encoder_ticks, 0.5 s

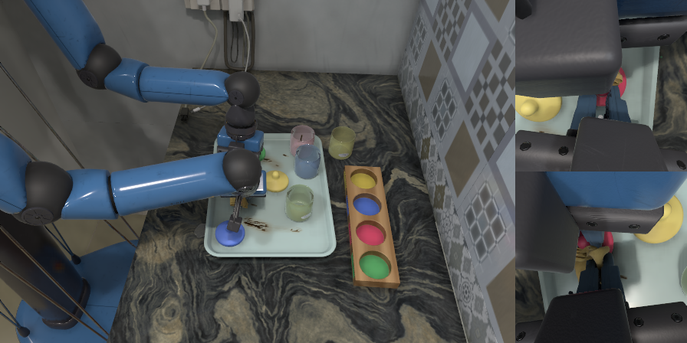R joints -20 19 70 27 -82 -77, 509 49 29, -4 47 -88, 100 9 0, 7. L joints -10 12 84 12 -96 -87, 494 91 34, -3 -21 -98, -99 16 0, 16. Torso joints 799. Base. Camera 588 -516 752, -6 66 -75, 100 8 -1
1819,2262,2840,2358,1118,1169,7,1930,2181,3007,2189,960,1054,16,799,0,0,2048

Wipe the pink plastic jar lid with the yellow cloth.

1808,2205,2919,2354,1106,1190,8,1928,2181,3001,2188,965,1057,0,799,0,0,2048
